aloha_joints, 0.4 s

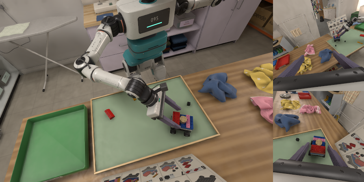R joints 80 46 -76 82 -83 54 -22, 643 -151 113, 42 56 -71, 80 -60 0, 81. L joints -11 81 82 121 -66 98 4, 335 368 409, 76 -34 -55, -48 -87 -13, 128. Torso joints 323. Base. Camera 815 -379 674, -57 18 -80, 41 91 -9
[-0.187, 1.419, 1.430, 2.107, -1.154, 1.702, 0.072, 1.00, 1.388, 0.799, -1.319, 1.432, -1.442, 0.935, -0.389, 0.63, 0.323, 0.000, 0.000, 0.000]

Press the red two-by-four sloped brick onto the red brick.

[-0.188, 1.414, 1.429, 2.112, -1.155, 1.701, 0.071, 1.00, 1.483, 0.904, -1.369, 1.612, -1.569, 0.948, -0.071, 0.63, 0.324, 0.000, 0.000, 0.000]
